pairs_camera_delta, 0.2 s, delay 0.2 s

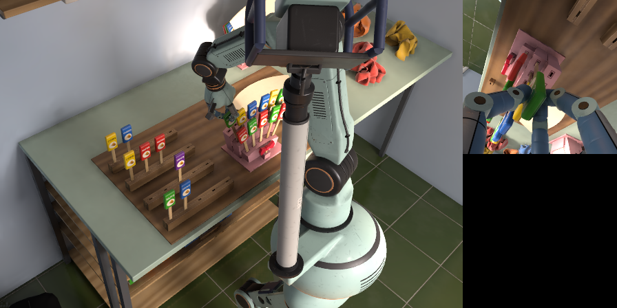R -14 -123 1502, 20 52 83, -68 -54 50, 6, tips 0 -19 147, 6 4 146, -6 4 146. Base. Camera 1242, 6 -68 -73

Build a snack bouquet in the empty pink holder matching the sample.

position x=+1 y=+4 z=+8 grip=-3 thumb thumb_x=+0 thumb_y=+16 thumb_z=-8 index index_x=-15 index_y=-12 index_z=-11 middle middle_x=+15 middle_y=-12 middle_z=-11
